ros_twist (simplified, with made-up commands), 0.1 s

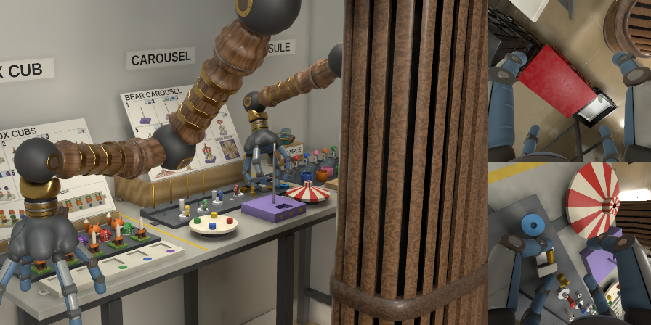R 693 -338 856, -48 18 -86, -32 87 36, 90, tips 0 -54 179, 55 0 179, 0 55 179, -55 0 179. L 250 653 900, 0 0 -100, 0 -100 0, 195, tips 0 110 179, 110 0 179, 0 -110 179, -110 0 179. Base. Camera -886 1140 1487, 73 -63 -25, -65 -76 0

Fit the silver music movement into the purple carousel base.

right_twist: {linear: {x: 0.001, y: -0.004, z: -0.010}, angular: {x: 0.00, y: 0.00, z: 0.00}}
right_gripper: {position: 0.067}
right_thumb: {thumb_x: 0.000, thumb_y: 0.041, thumb_z: 0.000}
right_index: {index_x: -0.032, index_y: 0.000, index_z: 0.000}
right_middle: {middle_x: 0.000, middle_y: -0.032, middle_z: 0.000}
right_ring: {ring_x: 0.031, ring_y: 0.000, ring_z: 0.000}
left_twist: {linear: {x: 0.000, y: 0.000, z: 0.000}, angular: {x: 0.00, y: 0.00, z: 0.00}}
left_gripper: {position: 0.195}
left_thumb: {thumb_x: 0.000, thumb_y: 0.000, thumb_z: 0.000}
left_index: {index_x: 0.000, index_y: 0.000, index_z: 0.000}
left_middle: {middle_x: 0.000, middle_y: 0.000, middle_z: 0.000}
left_ring: {ring_x: 0.000, ring_y: 0.000, ring_z: 0.000}
cmd_vel: {linear: {x: 0.000, y: 0.000}, angular: {z: 0.00}}
